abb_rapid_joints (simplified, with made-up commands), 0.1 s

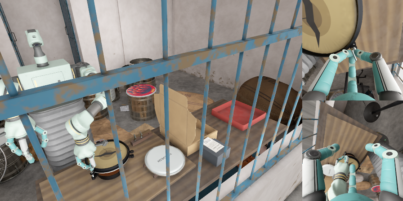R joints 109 20 -98 60 -116 121 5, 612 -164 366, 0 0 -100, -99 11 0, 74, tips 0 -45 146, 39 22 147, -39 22 147. L joints 86 6 -92 59 -126 104 34, 600 16 159, 0 0 -100, 98 21 0, 0, tips 0 12 146, 5 -3 147, -5 -5 146. Torso joints 384. Base. Camera 1303 -79 822, -74 49 -46, 57 82 -6
T_ROB_R: MoveAbsJ [109.0,20.4,-97.7,60.5,-115.9,120.9,4.7], v10, fine, tool0;
T_ROB_R: g_MoveTo 73.6;
T_ROB_R: Set_thumb [0.0,-44.9,146.4];
T_ROB_R: Set_index [38.8,22.3,146.7];
T_ROB_R: Set_middle [-38.8,22.3,146.7];
T_ROB_L: MoveAbsJ [85.7,5.6,-91.6,59.3,-125.6,103.8,33.7], v10, fine, tool0;
T_ROB_L: g_MoveTo 0.3;
T_ROB_L: Set_thumb [0.0,11.6,146.0];
T_ROB_L: Set_index [4.8,-2.9,146.8];
T_ROB_L: Set_middle [-5.3,-5.0,146.1];
Set_torso [383.6];
Set_base [0.0,0.0,0.0];

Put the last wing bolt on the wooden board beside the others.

T_ROB_R: MoveAbsJ [109.0,20.4,-97.7,60.4,-115.9,120.9,4.6], v10, fine, tool0;
T_ROB_R: g_MoveTo 74.1;
T_ROB_R: Set_thumb [0.0,-44.6,146.4];
T_ROB_R: Set_index [38.8,22.9,146.7];
T_ROB_R: Set_middle [-38.8,22.9,146.7];
T_ROB_L: MoveAbsJ [85.1,5.5,-90.4,59.4,-127.3,104.6,45.5], v50, fine, tool0;
T_ROB_L: g_MoveTo 20.1;
T_ROB_L: Set_thumb [0.0,-7.9,134.5];
T_ROB_L: Set_index [-21.4,12.6,124.3];
T_ROB_L: Set_middle [18.4,10.6,126.1];
Set_base [0.0,0.1,0.0];
